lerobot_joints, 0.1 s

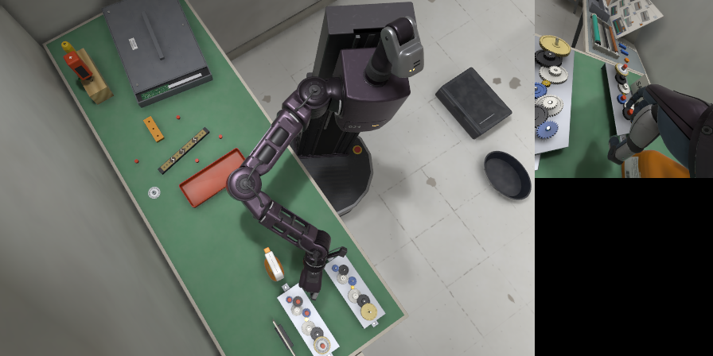R joints 88 46 -104 102 48 -64 80, 567 -181 953, 1 0 -100, 98 -18 1, 38, tips 13 5 95, 13 74 96, 5 37 62, -8 34 55, -18 32 50. Torso joints 701. Base. Camera 558 -317 2234, -25 1 -97, 6 100 0
{"j1.pos": 88.5, "j2.pos": 46.5, "j3.pos": -104.1, "j4.pos": 101.7, "j5.pos": 47.6, "j6.pos": -64.1, "j7.pos": 79.7, "grip.pos": 47, "thumb_x.pos": 12.6, "thumb_y.pos": 4.7, "thumb_z.pos": 95.3, "index_x.pos": 12.7, "index_y.pos": 73.6, "index_z.pos": 96.0, "middle_x.pos": 5.2, "middle_y.pos": 36.9, "middle_z.pos": 62.3, "ring_x.pos": -8.4, "ring_y.pos": 33.8, "ring_z.pos": 55.3, "little_x.pos": -18.1, "little_y.pos": 32.5, "little_z.pos": 50.3, "t1.pos": 700.9, "forward.pos": 0.0, "left.pos": 0.0, "turn_left.pos": 0.0}

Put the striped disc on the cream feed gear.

{"j1.pos": 87.9, "j2.pos": 55.5, "j3.pos": -105.9, "j4.pos": 115.6, "j5.pos": 43.5, "j6.pos": -62.5, "j7.pos": 78.3, "grip.pos": 48, "thumb_x.pos": 13.0, "thumb_y.pos": 4.1, "thumb_z.pos": 95.6, "index_x.pos": 12.7, "index_y.pos": 74.0, "index_z.pos": 96.2, "middle_x.pos": 5.2, "middle_y.pos": 36.9, "middle_z.pos": 62.4, "ring_x.pos": -8.4, "ring_y.pos": 34.0, "ring_z.pos": 55.2, "little_x.pos": -17.9, "little_y.pos": 32.5, "little_z.pos": 50.4, "t1.pos": 701.6, "forward.pos": 0.1, "left.pos": 0.3, "turn_left.pos": 0.0}
